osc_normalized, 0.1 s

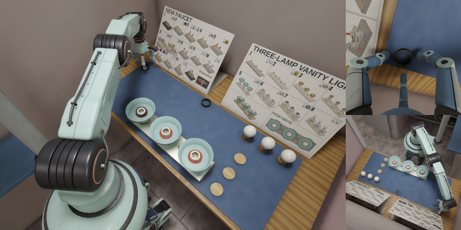R 526 453 47, -1 0 -100, -99 15 1, 68, tips 0 -43 146, 36 21 146, -36 22 146. Base. Camera 41 -279 743, 39 42 -82, 69 -72 -4

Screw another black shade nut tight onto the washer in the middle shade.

[0.008, 0.001, -0.049, 0.000, 0.000, 0.000, 0.20, 0.000, 0.057, 0.000, -0.055, -0.023, 0.001, 0.055, -0.037, 0.000, 0.000, 0.000, 0.000]
